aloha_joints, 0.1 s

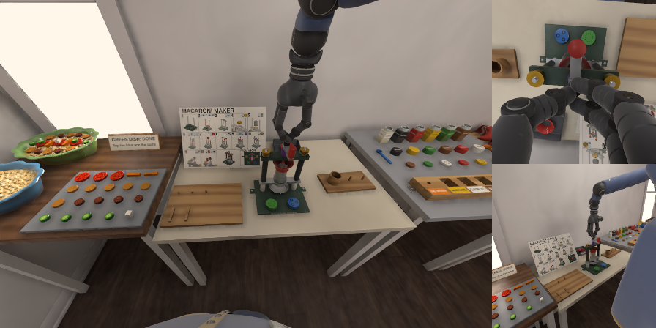R joints 137 27 -116 118 -68 35 78, 625 -68 292, 1 0 -100, -19 98 0, 0, tips 0 -8 176, 15 5 176, -15 4 177. Torso joints 546. Head 8 42. Camera 135 8 589, 74 10 -67, 14 -99 0
[2.397, 0.464, -2.020, 2.056, -1.184, 0.611, 1.357, 0.00, 0.000, -0.008, 0.176, 0.015, 0.005, 0.176, -0.015, 0.004, 0.177, 0.546, 0.139, 0.730]

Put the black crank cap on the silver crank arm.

[2.417, 0.472, -2.004, 2.052, -1.204, 0.642, 1.347, 0.00, 0.000, -0.012, 0.176, 0.015, 0.012, 0.177, -0.015, 0.010, 0.178, 0.546, 0.138, 0.730]
